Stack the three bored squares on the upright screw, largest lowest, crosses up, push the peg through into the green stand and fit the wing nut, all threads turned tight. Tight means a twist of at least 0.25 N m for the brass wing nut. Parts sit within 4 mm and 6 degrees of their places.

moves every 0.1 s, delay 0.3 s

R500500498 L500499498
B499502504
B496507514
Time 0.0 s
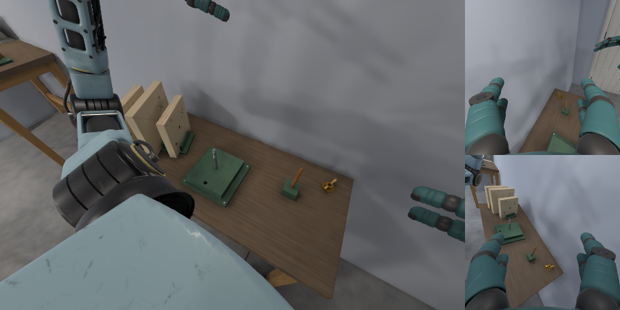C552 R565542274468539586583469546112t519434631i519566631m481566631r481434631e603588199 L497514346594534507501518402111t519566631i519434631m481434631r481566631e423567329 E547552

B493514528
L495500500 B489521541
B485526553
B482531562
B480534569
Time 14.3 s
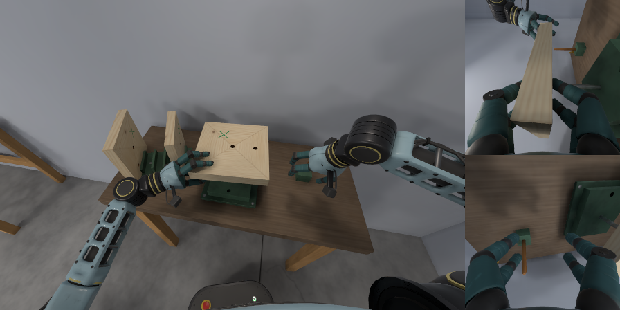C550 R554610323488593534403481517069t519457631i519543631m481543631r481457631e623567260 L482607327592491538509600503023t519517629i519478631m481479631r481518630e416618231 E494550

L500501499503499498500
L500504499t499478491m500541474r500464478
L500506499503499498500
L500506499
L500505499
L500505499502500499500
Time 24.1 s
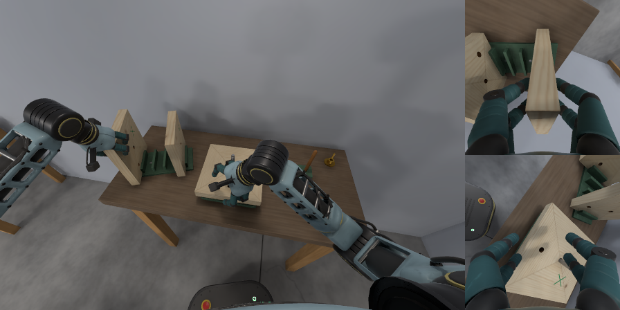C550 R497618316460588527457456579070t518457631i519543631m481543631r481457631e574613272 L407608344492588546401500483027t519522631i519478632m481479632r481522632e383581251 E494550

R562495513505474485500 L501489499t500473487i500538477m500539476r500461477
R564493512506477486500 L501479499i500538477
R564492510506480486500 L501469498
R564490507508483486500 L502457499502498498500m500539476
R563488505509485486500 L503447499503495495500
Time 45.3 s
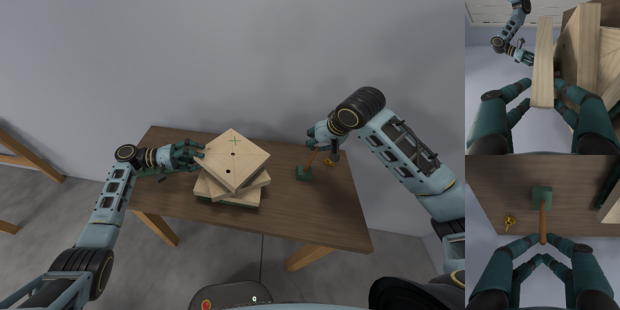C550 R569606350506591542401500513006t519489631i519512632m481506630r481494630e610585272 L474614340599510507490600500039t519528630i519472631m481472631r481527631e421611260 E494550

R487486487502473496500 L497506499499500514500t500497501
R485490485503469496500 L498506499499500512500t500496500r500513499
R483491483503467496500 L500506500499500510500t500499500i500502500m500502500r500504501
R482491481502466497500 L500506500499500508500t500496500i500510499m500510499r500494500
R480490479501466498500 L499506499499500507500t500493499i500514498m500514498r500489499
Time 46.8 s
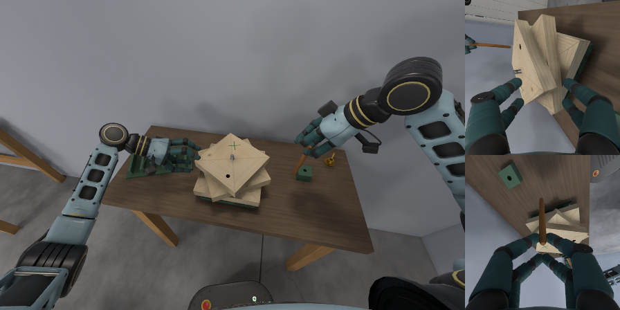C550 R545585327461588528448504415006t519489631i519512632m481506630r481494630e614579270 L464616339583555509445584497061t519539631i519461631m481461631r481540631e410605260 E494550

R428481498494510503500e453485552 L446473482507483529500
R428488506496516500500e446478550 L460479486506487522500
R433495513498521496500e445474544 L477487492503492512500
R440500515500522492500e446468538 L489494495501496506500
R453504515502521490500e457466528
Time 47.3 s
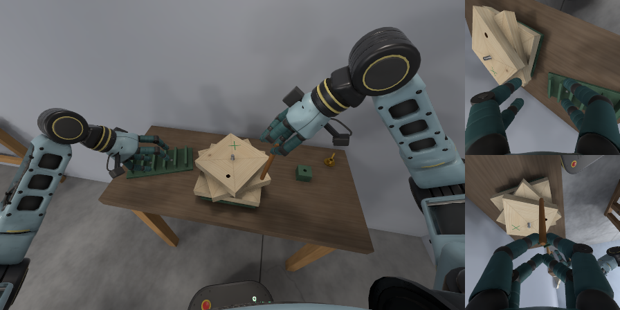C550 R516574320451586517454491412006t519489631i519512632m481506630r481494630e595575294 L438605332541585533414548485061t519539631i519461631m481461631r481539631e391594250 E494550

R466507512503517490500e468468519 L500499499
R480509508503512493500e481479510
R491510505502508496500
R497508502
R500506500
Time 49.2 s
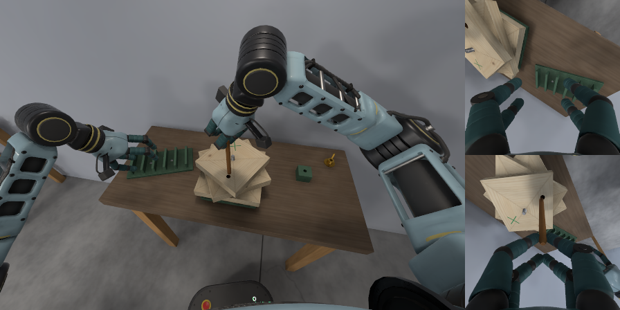C550 R494579327472591530428501430006t519489631i519512632m481506630r481494630e578563305 L434603330533587536411541481061t519539631i519461631m481461631r481539631e390593249 E494550

R501500499
R501502499499500501500
R501504500499500502500i501482492
R501506500498500502500
R501508500i501482492
R501510499i501482492
R501511499500500501500i501482492
R501513498i501482492
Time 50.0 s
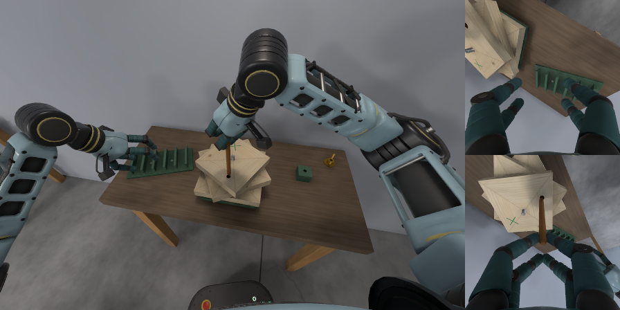C550 R494580327470591529428498431006t519489631i519512632m481506630r481494630e579565305 L434603330533587536411541481061t519539631i519461631m481461631r481539631e390593249 E494550

R501515498i501482492
R501518499i501482492
R502521499i501482492
R501524499i501482492
R501526499i501482492
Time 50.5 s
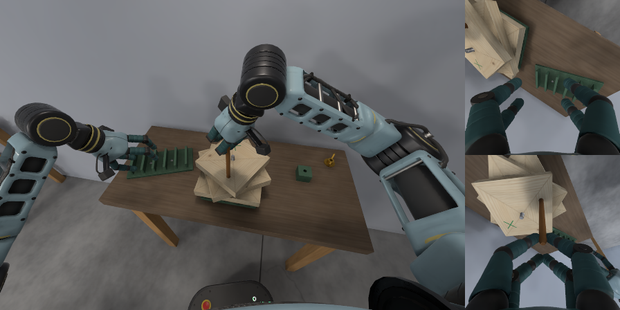C550 R494585327469591529428497431006t519489631i519512632m481506630r481494630e580567304 L434603330533587536411541481061t519539631i519461631m481461631r481539631e390593249 E494550

R501527498i501482492
R501527499i501482492
R501527498i502482492
R501525499i502482492
R501520499i502482492
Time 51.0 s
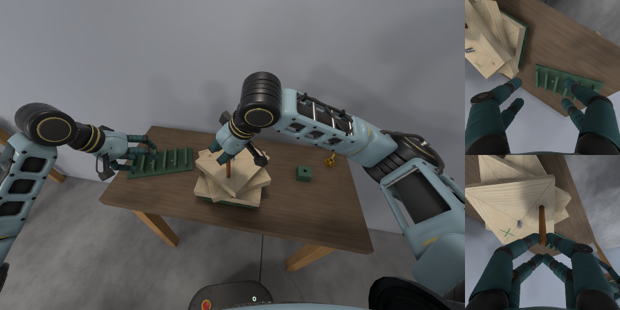C550 R494596327469591529428497431006t519489631i519512632m481506630r481494630e583573301 L434603330533587536411541481061t519539631i519461631m481461631r481539631e390593249 E494550

R501514499i502482492
R501508499i502482492
Ri502482492
Ri502482492
Ri502482492
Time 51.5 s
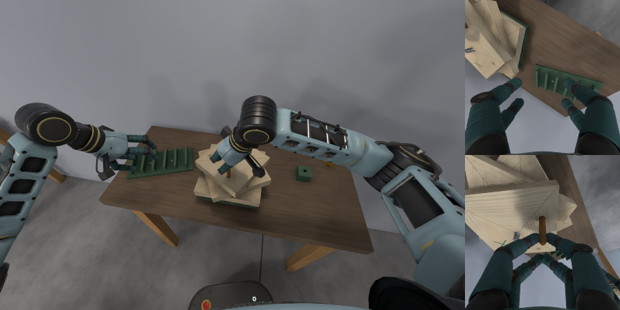C550 R494605327469591529428498431006t519489631i519512632m481506630r481494630e584577300 L434603330533587536411541481061t519539631i519461631m481461631r481539631e390593249 E494550

Ri502482492
Ri502482492
Rt500508496i501486494m500490495r500510495
Rt500503499i500495499m500497499r500503499
Rt500499500i500501500m500501500r500499500
Rt500497500i500503500m500503500r500497500
Rt500495500i500505500m500505500r500495500
Rt500488500i500511499m500513500r500487500
Rt500491500i500508499m500513501r500487501
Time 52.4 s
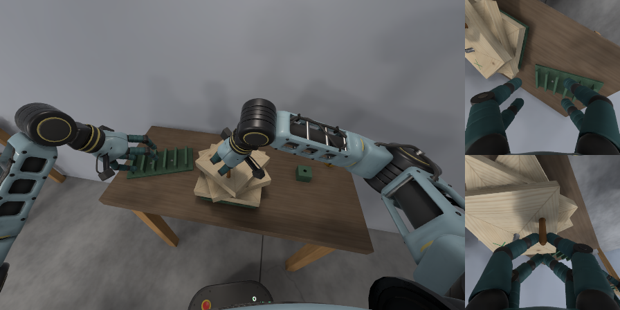C550 R495605327469591529428498431008t519489631i519513632m481507630r481493630e584577300 L434603330533587536411541481061t519539631i519461631m481461631r481539631e390593249 E494550

Rt500495500i500505499
Ri500501500
hold
hold
Rm500501500r500499500
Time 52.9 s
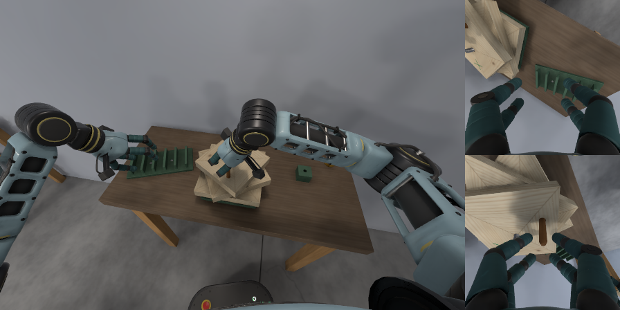C550 R495605327469591529428498431029t519478631i519523631m481521631r481479631e584577300 L434603330533587536411541481061t519539631i519461631m481461631r481539631e390593249 E494550

R501498499
R501495499
R500490499
R499485497500499500500
R497482496
R494484492501497499500
R491489489502497499500
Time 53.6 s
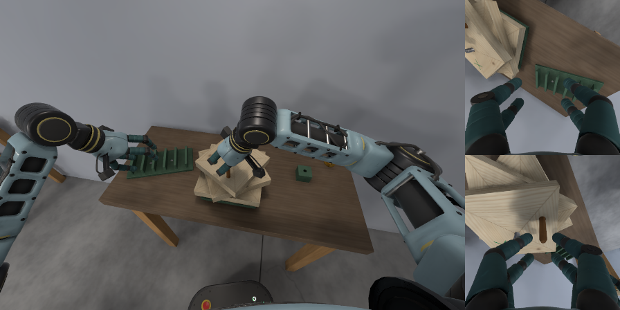C550 R494603327469591529428498430029t519478631i519522631m481522631r481478631e583576300 L434603330533587536411541481061t519539631i519461631m481461631r481539631e390593249 E494550

R490495488502496499500
R492500490
R495505493501498499500
R498509496
R500512498
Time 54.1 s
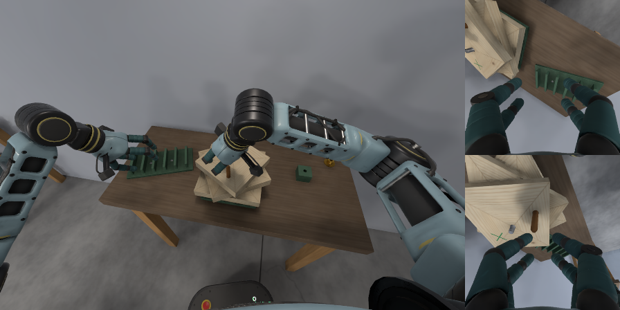C550 R491599324469591529431500428029t519478631i519522631m481522631r481478631e580574302 L434603330533587536411541481061t519539631i519461631m481461631r481539631e390593249 E494550

R501515499
R501517499
R501516499
R501513499
R501510499
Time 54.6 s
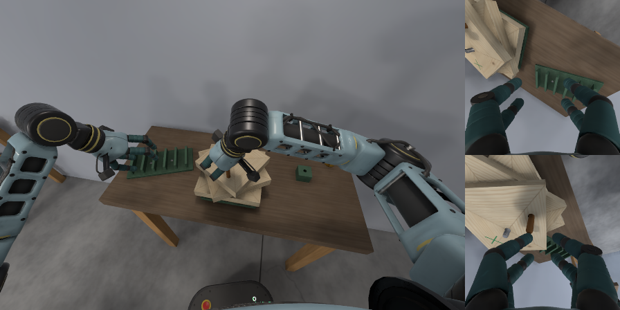C550 R490603323470591529432501427028t518478631i519522631m481522631r481478631e580575302 L434603330533587536411541481061t519539631i519461631m481461631r481539631e390593249 E494550

hold
hold
hold
R500504500
Rt501499501
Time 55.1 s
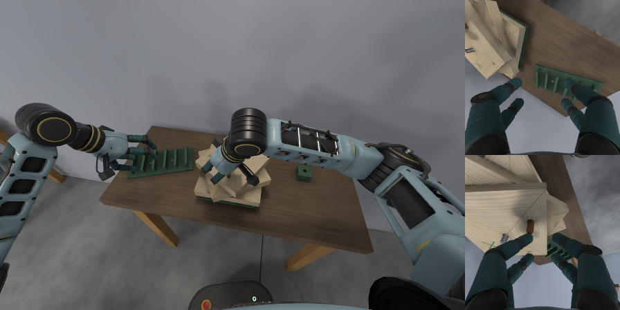C550 R490607323470591530432501427028t518478631i519522631m481522631r481478631e580577301 L434604330533587536411541481061t519539631i519461631m481461631r481539631e390593249 E494550

hold
R500502499
R500500499
R502495500t502499502
R504489501498501501500
R512485504497504501500t501499501
R523485508495507500500t499500499
R539491514492512499500
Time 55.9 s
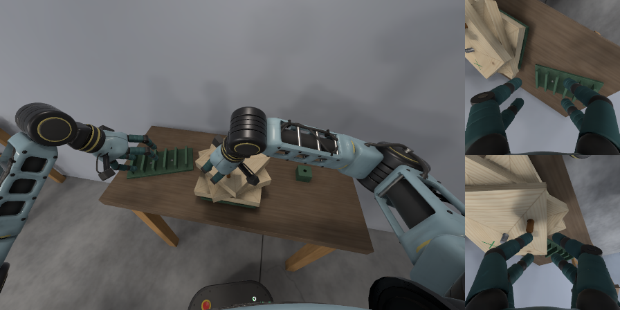C550 R491606323470591529431501427029t520477632i519522631m481522631r481478631e581577301 L434604330533587536411541481061t519539631i519461631m481461631r481539631e390593249 E494550

R555500520489517498500 L501499499
R567508524487522498500
R574514527486524498500
R577517528486526497500
R578520528486526496500
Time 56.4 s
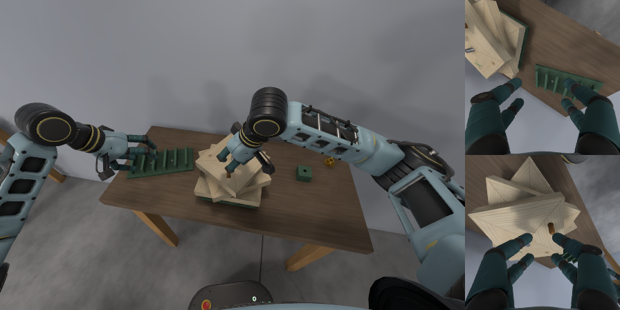C550 R507603330476594523420494441029t519478631i519522631m481522631r481478631e591575297 L434603330533587536411541481061t519539631i519461631m481461631r481539631e390593249 E494550

R578522528487527496500
R578523528488527496500
R578525528490527496500
R577525528491527496500
R577527527492528496500e510496492
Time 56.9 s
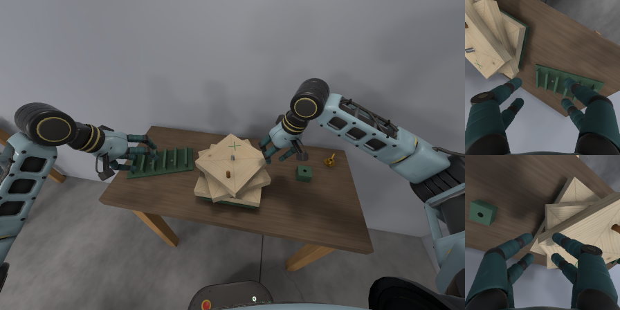C550 R535611340485598512405489472029t519478631i519522631m481522631r481478631e602574289 L434603330533587536411541481061t519539631i519461631m481461631r481539631e390593249 E494550

R576528527492528496500e506497495
R576528527494528495500
R575529527495528495500
R573530525496528495500
R570530523498527496500
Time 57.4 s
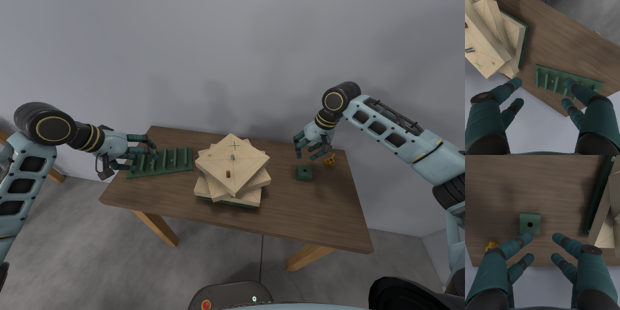C550 R570622353493600502402492516029t519478631i519522631m481522631r481478631e608572284 L434603330533587536411541481061t519539631i519461631m481461631r481539631e389593249 E494550

R561528519499524496500
R548525515500519496500
R533520509500513496500
R518514505501508497500
R507508502
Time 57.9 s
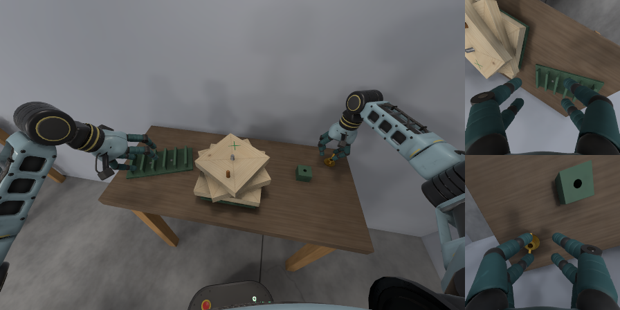C550 R596633362496600498412498548029t519478631i519522631m481522631r481478631e605573286 L434603330533587536411541481061t519539631i519461631m481461631r481539631e389593249 E494550

hold
hold
hold
hold
hold
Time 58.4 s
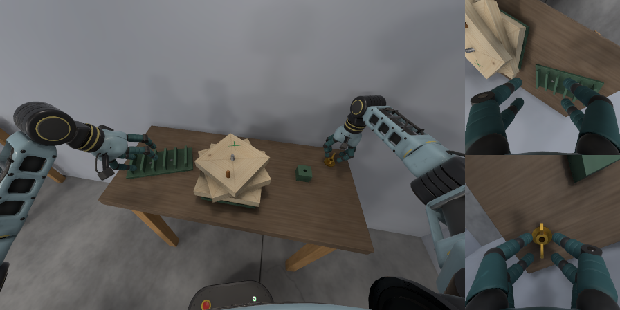C550 R602638364499600499417500556029t519478631i519522631m481522631r481478631e603574288 L434603330533587536411541481061t519539631i519461631m481461631r481539631e389593249 E494550

hold
R499499499
R498499499
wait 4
R500502498t500505500i500494500m500495500r500505500
R500505498
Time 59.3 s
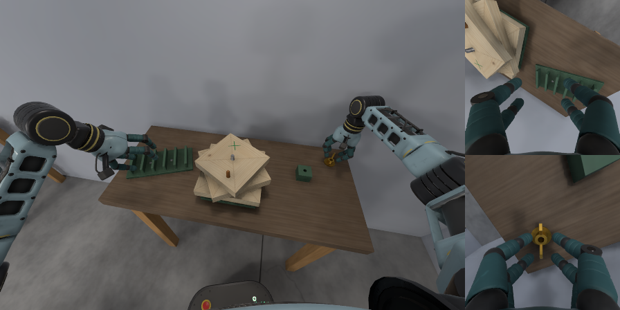C550 R602638364499600499417500556029t519478631i519522631m481522631r481478631e602574288 L434603330533587536411541481061t519539631i519461631m481461631r481539631e389593249 E494550

R500510498t500505500i500494500m500495500r500505500
R500514498t500505500i500494500m500495500r500505500
R500516498t500505500i500494500m500495500r500505500
R500516498t500505500i500494500m500495500r500505500
R500512499501500499500t500505500i500494500m500495500r500505500
R501508499t500505500i500494500m500495500r500505500
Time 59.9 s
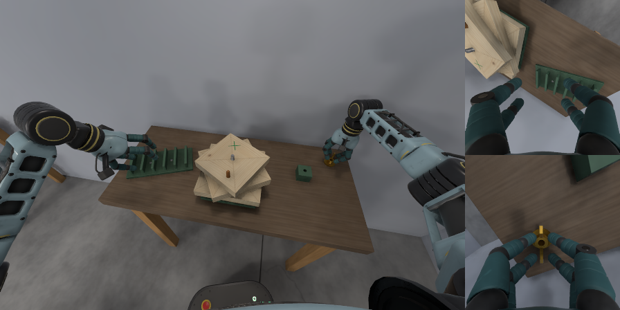C550 R602642364499600499417500556014t519485631i519515632m481516631r481484631e602575288 L434603330533587536411541481061t519539631i519461631m481461631r481539631e389593249 E494550

Rt500501500i500494500m500495500r500505500
Ri500499500m500495500r500501500
Rt500502499i500496498m500498499r500502499
Rt500509496i500488494m500491495r500511495
Rt500514493i500479489m500482490r500520490
